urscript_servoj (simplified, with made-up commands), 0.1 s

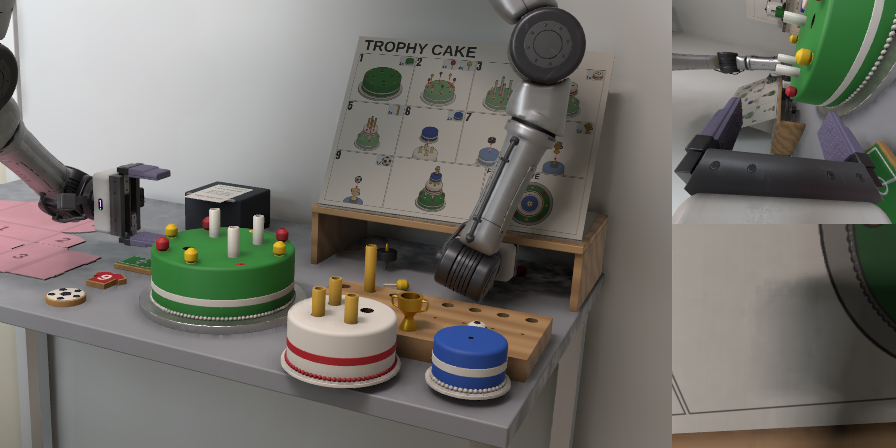R joints -26 31 -60 59 -78 -98 -18, 30 -423 54, 76 -64 -8, -64 -77 0, 14. L joints -2 21 -40 68 103 -96 -37, 148 96 110, -64 -77 0, 0 0 -100, 94. Torso joints 608. Base. Camera -1219 235 465, 92 -29 -26, -29 -96 4
right: servoj([-0.4618, 0.5469, -1.0421, 1.0357, -1.3596, -1.7173, -0.3071])
right: rq_move(216)
left: servoj([-0.0430, 0.3667, -0.7059, 1.1817, 1.7990, -1.6809, -0.6463])
left: rq_move(0)
set_torso([0.608])
set_base([0.000, 0.000, 0.0000])

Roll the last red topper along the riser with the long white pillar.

right: rq_move(230)
set_base([0.000, 0.000, 0.0001])
